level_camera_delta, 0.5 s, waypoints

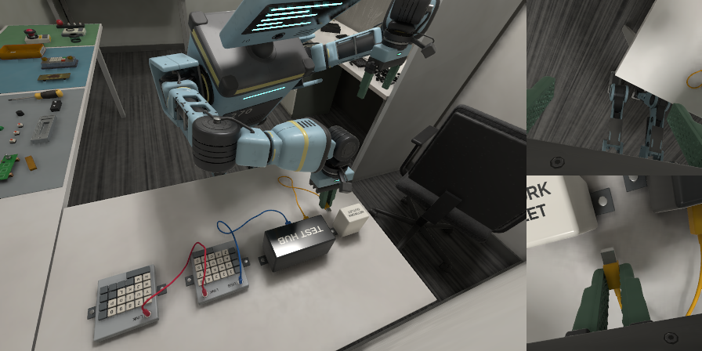R 235 575 442, 7 99 -16, -94 1 -33, 13. L 356 317 677, 0 100 0, -81 0 -58, 110. Base. Camera 628, 6 73 69, 100 -8 0

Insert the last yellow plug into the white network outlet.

R529500506500500500487 L499500500 B500500500
